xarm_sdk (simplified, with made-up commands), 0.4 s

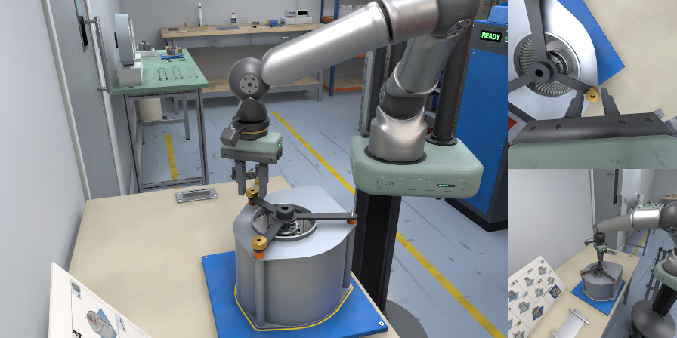R 410 -347 199, -1 0 -100, -20 -98 0, 33. Base. Camera 1136 -239 586, -90 -13 -42, -13 99 -2
arm.set_servo_cartesian([409.9, -347.0, 199.1, 179.8, 0.3, -11.6])
arm.set_gripper_position(254)
base.move(0.0, 0.0, 0.0)

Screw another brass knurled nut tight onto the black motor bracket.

arm.set_servo_cartesian([408.8, -347.5, 198.6, 179.8, 0.3, 37.5])
